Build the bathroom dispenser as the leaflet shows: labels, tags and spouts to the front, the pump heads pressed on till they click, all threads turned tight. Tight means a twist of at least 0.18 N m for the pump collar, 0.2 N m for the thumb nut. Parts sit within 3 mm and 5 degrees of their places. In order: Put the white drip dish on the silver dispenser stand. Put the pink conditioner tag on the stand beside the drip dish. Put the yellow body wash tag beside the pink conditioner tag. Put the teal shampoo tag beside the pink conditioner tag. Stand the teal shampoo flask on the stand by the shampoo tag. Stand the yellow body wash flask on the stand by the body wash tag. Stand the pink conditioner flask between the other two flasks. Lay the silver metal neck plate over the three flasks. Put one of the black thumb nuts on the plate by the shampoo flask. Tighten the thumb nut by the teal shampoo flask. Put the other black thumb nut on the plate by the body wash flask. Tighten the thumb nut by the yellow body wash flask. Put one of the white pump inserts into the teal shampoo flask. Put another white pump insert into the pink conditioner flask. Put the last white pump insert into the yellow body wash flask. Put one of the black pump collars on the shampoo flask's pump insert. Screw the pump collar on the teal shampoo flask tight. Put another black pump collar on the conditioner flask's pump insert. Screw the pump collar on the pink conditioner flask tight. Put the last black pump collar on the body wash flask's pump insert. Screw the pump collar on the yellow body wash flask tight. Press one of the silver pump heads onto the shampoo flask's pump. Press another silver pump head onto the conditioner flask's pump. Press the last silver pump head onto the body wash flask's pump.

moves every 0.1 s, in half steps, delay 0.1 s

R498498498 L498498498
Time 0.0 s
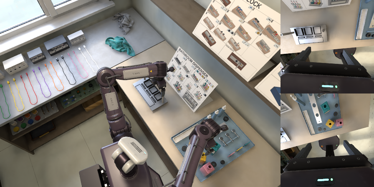C559 R563761329500600500536500407110e517683256 L513778427500600500536500407110e444699396

R498494498 L498492498
R499482496e503484505 L498480498e504482501
R499464496e503466503 L499464496e503466503
R499452496e501458504 L499452496e504456501
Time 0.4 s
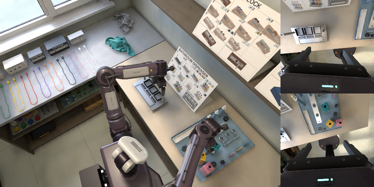C559 R564757329500600500536500407110e517679256 L514774427500600500536500407110e444695396

R497448497e499460504 L497446495e507454497
R498452498e501462504 L498452498e506458499
R498458498e503462505 L498458498e506460501
R498462498e503462505 L498462498e505460503
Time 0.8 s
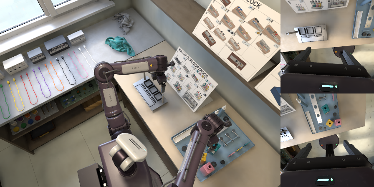C559 R563746329500600500536500407110e517670256 L513764427500600500536500407110e444686396

R499470496e505462505 L498468498e505464505
R499484496e507474506 Le505478507
L499496496
hold
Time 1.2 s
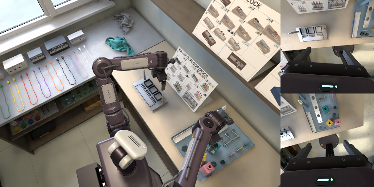C559 R563743329500600500536500407110e517664256 L513760427500600500536500407110e444680397

hold
hold
hold
B500502504
B501505513
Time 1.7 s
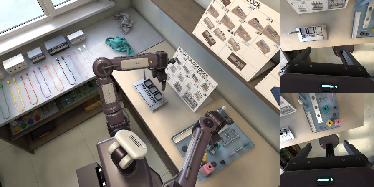C559 R563743329500600500536500407110e517664257 L513760427500600500536500407110e443680397

B502509524
B502513535
B502518544
B503521552
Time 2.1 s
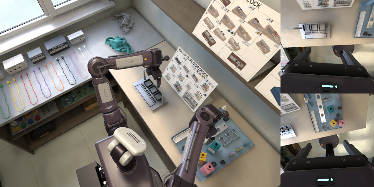C559 R559743342500600500544500410110e519664268 L500760435500600500544500410110e431681400

B503524560
B503526567
B503528571
B503529574
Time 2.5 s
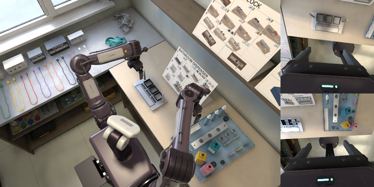C559 R543743371500600500561500421110e518664291 L468760451500600500561500421110e405681403

B503530576
B503530577
B503530576
B502529573
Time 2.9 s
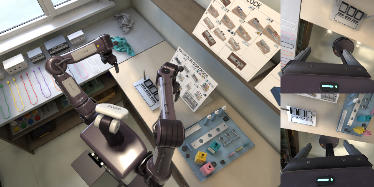C559 R516743401500600500578500437110e511664317 L424760461500600500578500437110e375681399

B502527568
B503524563
B503521556
B502518548
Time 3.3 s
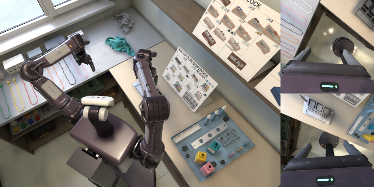C559 R488742421500600500589500455110e501664337 L386760461500600500589500455110e352680390

B502515538
B502511528
B501507518
B501503508
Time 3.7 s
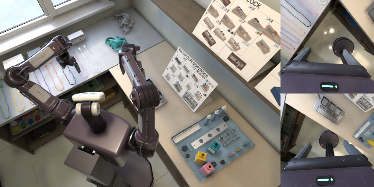C559 R472742429500600500593500465110e495664346 L366760458500600500593500464110e341680385

hold
hold
hold
hold
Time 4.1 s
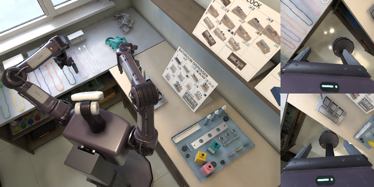C559 R471743430500600500594500465110e495664346 L365759457500600500594500465110e341680385

hold
R512506494502512498460
R531516491503530497460
R554528488505552495460
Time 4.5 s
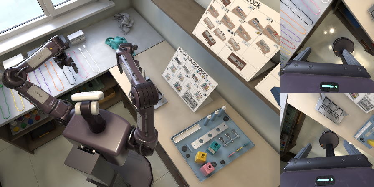C559 R472744429501600501591499459110e496664346 L364760457500600500594500465110e341680385

R571540483510572492460e551508511
R580546481512586490460e584522527
R586548480514590493500e603538535
R588550481516592493500e607550534
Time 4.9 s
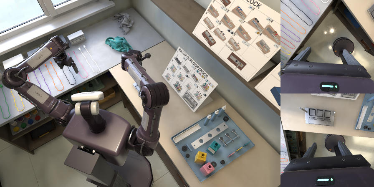C559 R488753426508600505553500415060e514668349 L365760457500600500594500465110e341681385

R589550479518592492500e590546520
R589550479522590495500e567534503
R585548478526590496500
R585548478527590498500
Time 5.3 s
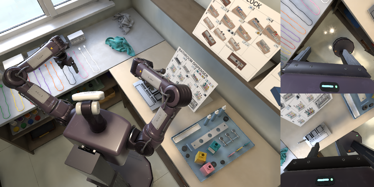C559 R508765422518598511486514402055e532677350 L365760457500600500594500465110e341680385

R586548480529590500500
R588550481531590501500
R588550481533588501500e544534485
R586550480534586504500e543534481
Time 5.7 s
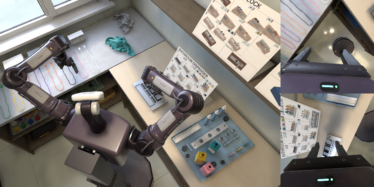C559 R527776418528594516428532439055e544685346 L365760457500600500594500465110e341681385

R584548480538586504500e544538479
R585548478539584507500e548548476
R586548480541584507500e556564471
R586550480543582508500e559580466
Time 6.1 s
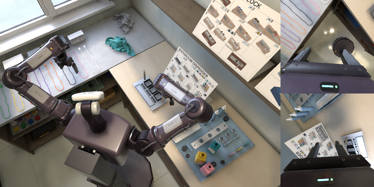C559 R546787414537590522407537507055e555696339 L365760457500600500594500465110e341681385

R587548478545580508500e552582460
R584548472547580511500e546586449
R577546460549576511500e540596431
R556536424539560509500e530600394
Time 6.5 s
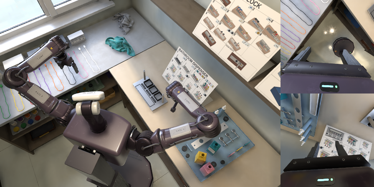C559 R565798408546585526430516570055e565716326 L365760457500600500594500465110e341681385

R526524391527540506500e512606365
R500510381516520504500
R486506388e471574381
R485512421500502500500
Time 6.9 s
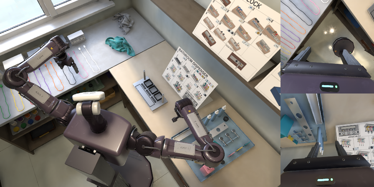C559 R569803385549582530450499587055e563738296 L365759457500600500594500465110e341681385

R492522453
R496522483
R499520494
R498514498
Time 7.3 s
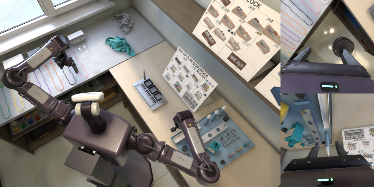C559 R567807377550582529451499587055e560741288 L365760457500600500594500465110e341680386

R498508498
R498502498
hold
hold
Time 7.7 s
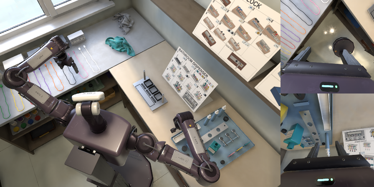C559 R567809376550582528451500587055e560741288 L365759457500600500594500465110e341680385

hold
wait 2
R499498496
hold
R498498498
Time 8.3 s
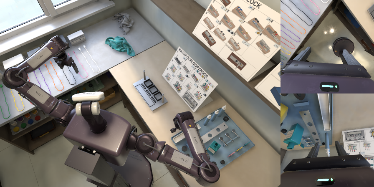C559 R567809376550582528451499587055e560741288 L365760457500600500594500465110e341680385

hold
hold
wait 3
R498504498497500503500
R497512497494500509500
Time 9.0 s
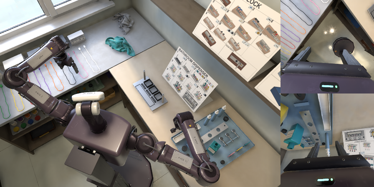C559 R567809376549583528451500587055e560741289 L365760457500600500594500465110e341680385

R493524496490500516500
R491536494484500525500
R489542493483498531500
R489544493482498533500
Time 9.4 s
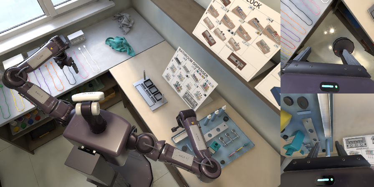C559 R565817375533593519450500587055e562739293 L365760457500600500594500465110e341680385

R487544493480500532500
R487542493480500532500
R489538493483500531500
R489534493486500526500
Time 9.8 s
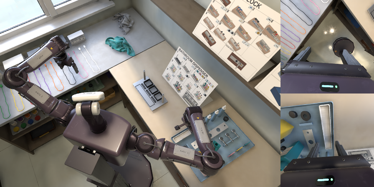C559 R563827374509600505450500587055e565736301 L365760457500600500594500465110e341680385

R493532496490498516500
R495534495494498509500
R498528498
R498518498
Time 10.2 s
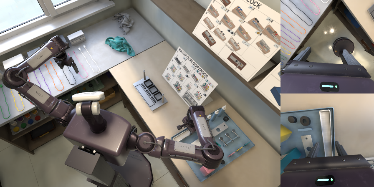C559 R562834374500600499449500586055e566735307 L365760457500600500594500465110e341680385

R498508498
R498504498
R500502500
hold
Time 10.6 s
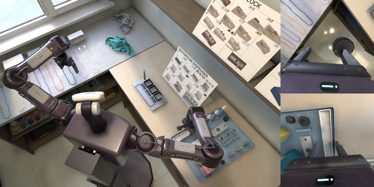C559 R562836374500600500450500586055e567735307 L365760457500600500594500465110e341680385

hold
hold
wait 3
R498512498
R498524498
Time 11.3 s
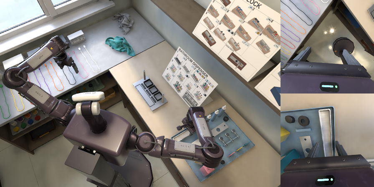C559 R562837374500600500450500586055e567735308 L365759457500600500594500465110e341680385

R498530498
R500532498
R500526498
R498516500
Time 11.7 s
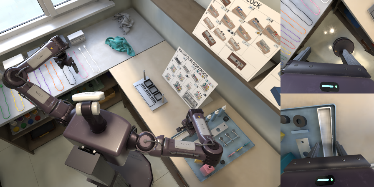C559 R562844374500600500449500586055e567736311 L365760457500600500594500465110e341680385

R498508498
R498504498
hold
hold
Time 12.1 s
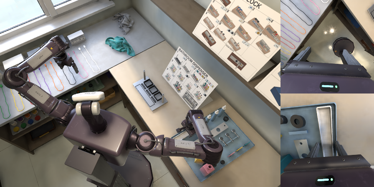C559 R562845374500600500450500586055e567736311 L365760457500600500594500465110e341680385

R500498500502500500460
R500498500502500500460
R498498498500500500460
hold
hold
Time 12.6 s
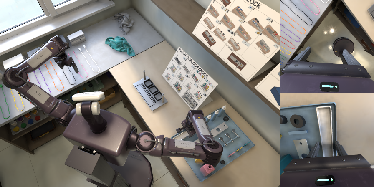C559 R562845374500600500450500586055e567736311 L365760457500600500594500465110e341680385

hold
hold
R498500498500500500460
R498500498500500500490
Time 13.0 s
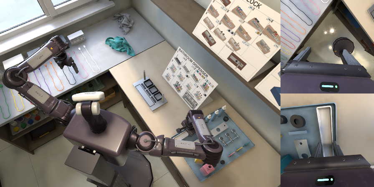C559 R562845374500600500450500586039e567736311 L365760457500600500594500465110e341680385

R498500498500500500490
R498500498500500500490
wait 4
R498482498
R495466503500502500500
R473456529500516500500
R445456555500532500500
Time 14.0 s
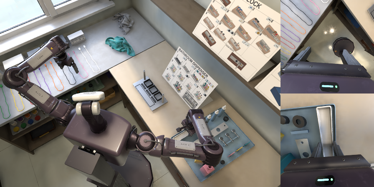C559 R561841375500600500452500588039e567735311 L365759457500600500594500465110e341680385

R427464578500542500500
R415472587500546500500
R410476589500550500500
R411478587500552500500
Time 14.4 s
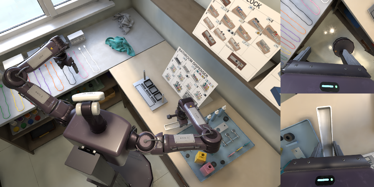C559 R544833393500600500483500598039e567733333 L365760457500600500594500465110e341680385

R413480587500550500500
R412484589502550500500
R412490589502552500500e451504608
R410494590502552500500e439502607
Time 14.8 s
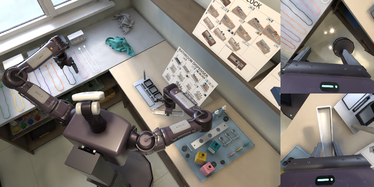C559 R525830414500600500522500598039e559734358 L365760457500600500594500465110e341680385

R410496590500550500500e425496606
R412500589500550500500e412498599
R414502589502552500500e405498587
R415506587502552500500e398506580
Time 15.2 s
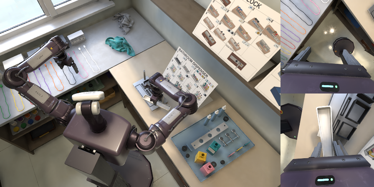C559 R505830435501600499558500581039e540733380 L365760458500600500594500465110e341680385

R420506581502546500500e397518565
R429506570502540500500e398510553
R452516549502528500500e418510537
R476524525502516500500
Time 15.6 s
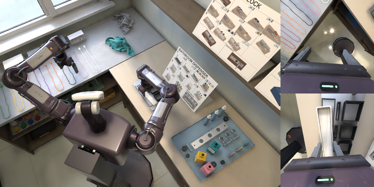C559 R488832453500600500582500557039e520736392 L365760458500600500594500465110e341680385

R492524508
R500518500502502500500
R503512497
R501506496
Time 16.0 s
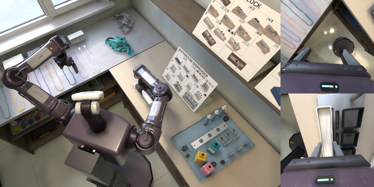C559 R487837455500600500585500553039e517739393 L365760457500600500594500465110e341680385

hold
hold
hold
hold
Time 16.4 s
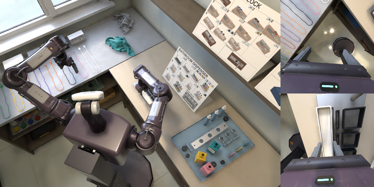C559 R486838455500600500585500553039e517739393 L365760457500600500594500465110e341681385

hold
R503498497
R503498495
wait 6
R504510499500502500500
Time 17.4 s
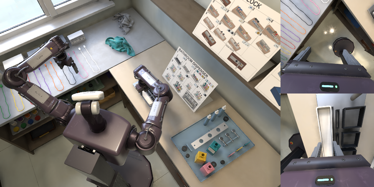C559 R487838455500600500585500553039e517739393 L365760457500600500594500465110e341681385

R508520500
R509522498
R506516499
R503510497
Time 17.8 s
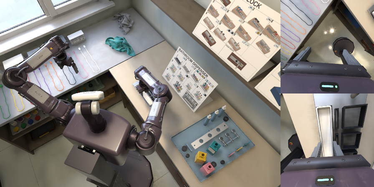C559 R488842455500600500585500552039e516742393 L365760457500600500594500465110e341681385

R501506496
hold
hold
R502504498
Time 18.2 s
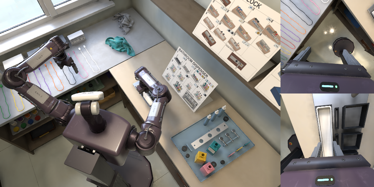C559 R488842455500600500585500552039e516742393 L365760457500600500594500465110e341681385

R504502499
R504500501
R502500500
R500500500
R498500498
R499500494
